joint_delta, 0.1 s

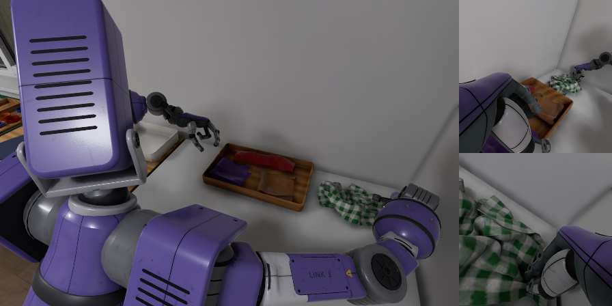R joints 84 58 -39 47 70 -51 -13, 605 -578 796, 0 -5 -100, 99 -16 1, 0, tips 14 36 125, 24 48 125, 6 49 125, -10 43 56. L joints 128 51 -97 98 133 -41 8, 520 40 986, -39 -59 -71, -82 57 -3, 40, tips 15 -19 124, 24 -74 125, 6 -75 125, -10 -40 66. Torso joints 342. Base. Camera -55 -314 1468, 71 34 -61, 41 -91 -3

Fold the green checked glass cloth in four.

R498502500506499499505500t503521493i497492497m499492496r500500500 L500500500500500500500500t500501500i500500500m500501500r500500500
